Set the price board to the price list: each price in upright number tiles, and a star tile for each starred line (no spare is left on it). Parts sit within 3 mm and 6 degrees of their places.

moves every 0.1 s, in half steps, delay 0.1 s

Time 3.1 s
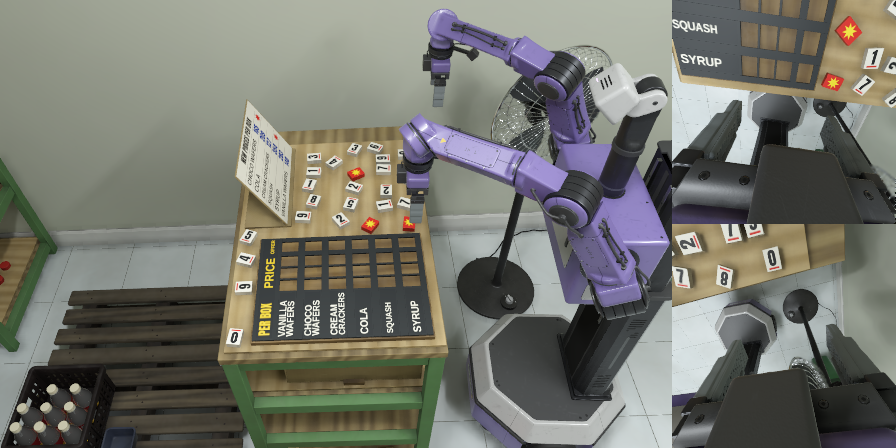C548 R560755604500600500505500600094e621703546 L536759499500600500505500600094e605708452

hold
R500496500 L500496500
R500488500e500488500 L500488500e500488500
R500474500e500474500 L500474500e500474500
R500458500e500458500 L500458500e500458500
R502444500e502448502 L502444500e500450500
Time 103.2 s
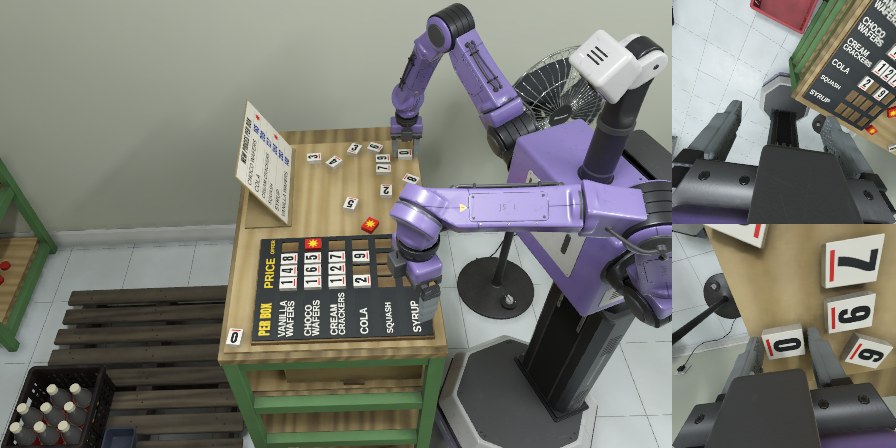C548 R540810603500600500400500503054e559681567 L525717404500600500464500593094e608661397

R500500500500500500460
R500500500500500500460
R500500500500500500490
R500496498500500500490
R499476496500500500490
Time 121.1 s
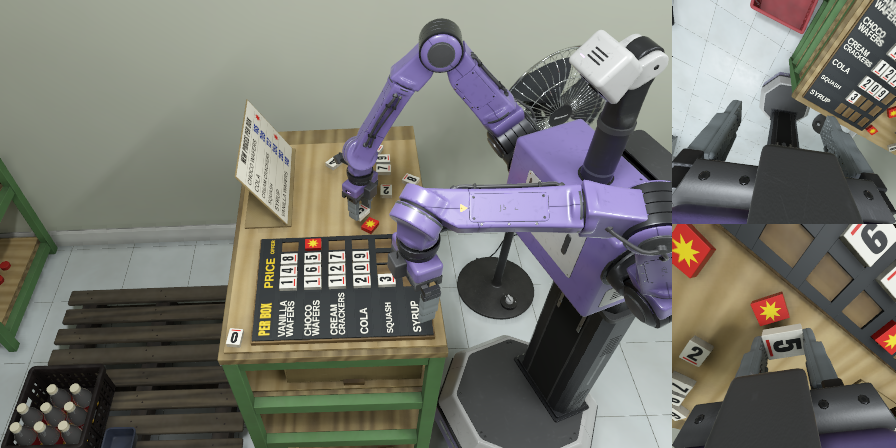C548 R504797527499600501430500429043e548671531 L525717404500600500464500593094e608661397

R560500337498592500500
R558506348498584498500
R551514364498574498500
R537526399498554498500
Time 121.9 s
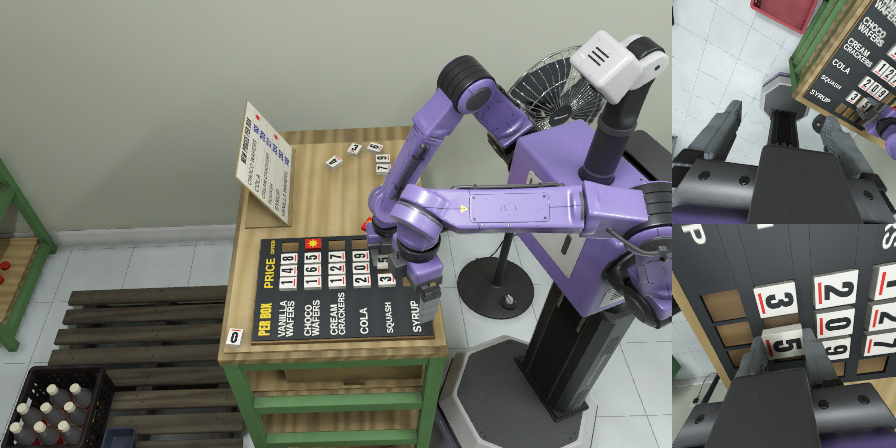C548 R518801488500600501400500497043e556671496 L525717404500600500464500593094e608661397

hold
hold
hold
R498510502
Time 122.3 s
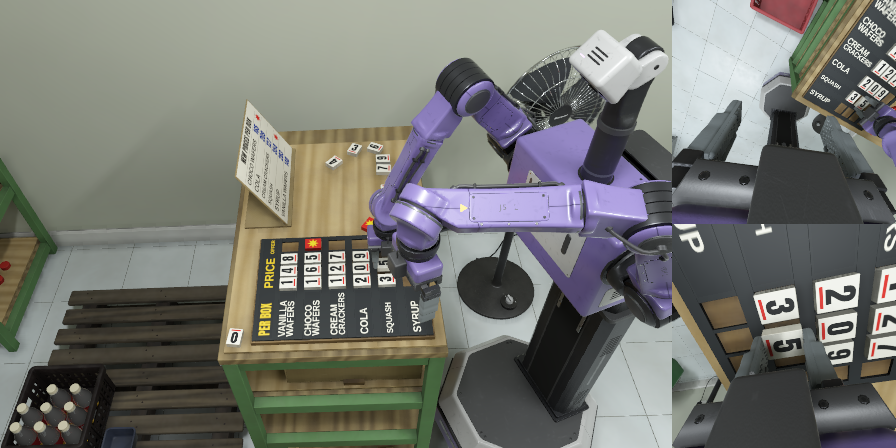C548 R518802488499600500400499499043e555672496 L525717404500600500464500593094e608661397

R499518504
R501524504
R500520502
R500516500
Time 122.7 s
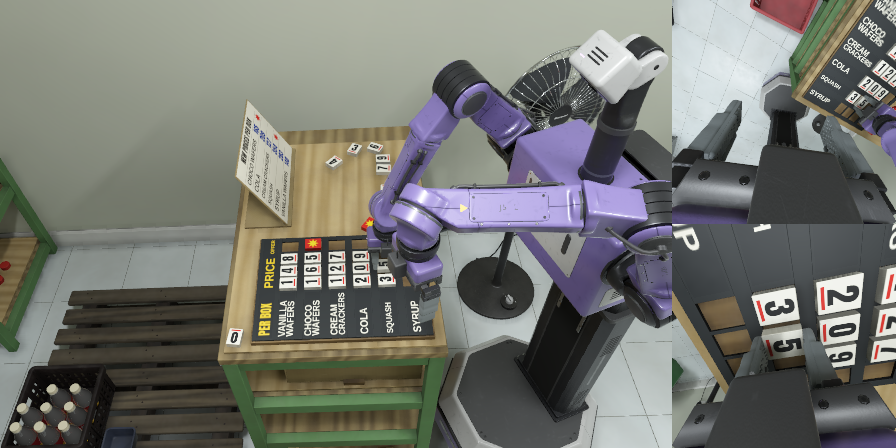C548 R518804488499600500400499499043e554673496 L525717404500600500464500593094e608661397

R500512500
hold
hold
hold
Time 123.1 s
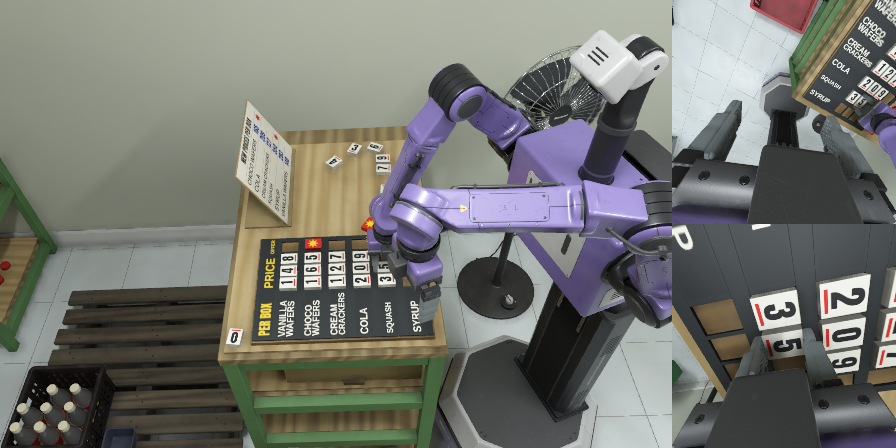C548 R518806488499600500400499499043e552675495 L525717404500600500464500593094e608661397

R500502500500500500511
hold
R500500500
hold
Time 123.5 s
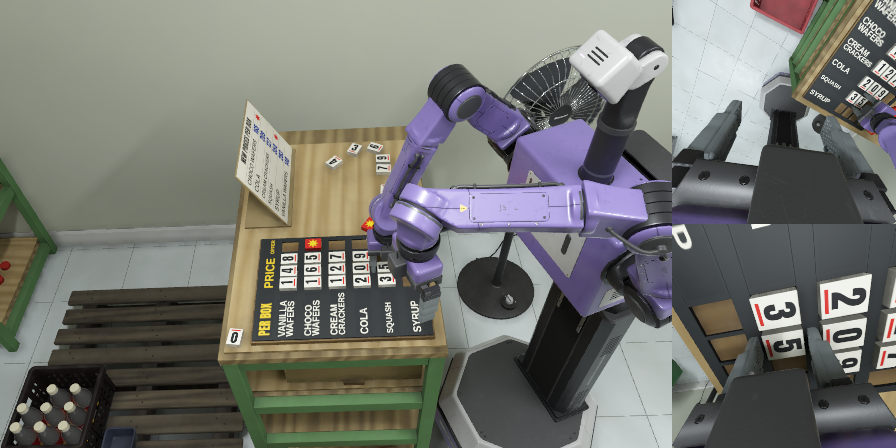C548 R518807488500600500400500499054e552675495 L525717404500600500464500593094e608661397

R500496500
R499478504500498500500
R496460513500496500500e527474511
R486450544500490500500e525466532
